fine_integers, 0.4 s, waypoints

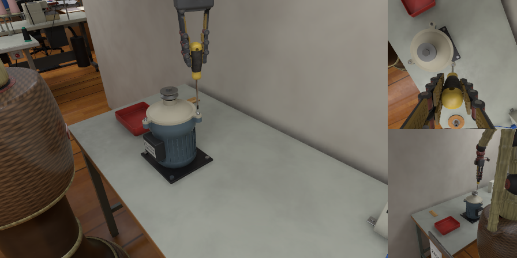R 578 -154 383, -1 0 -100, 98 -20 -1, 31. Base. Camera 278 -806 623, 33 76 -55, 90 -43 -5
57839,-15399,38265,-24252,-19900,77,3073,0,0,0

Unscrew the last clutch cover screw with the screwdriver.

57634,-15121,38244,-30697,-6381,32,0,48,23,2
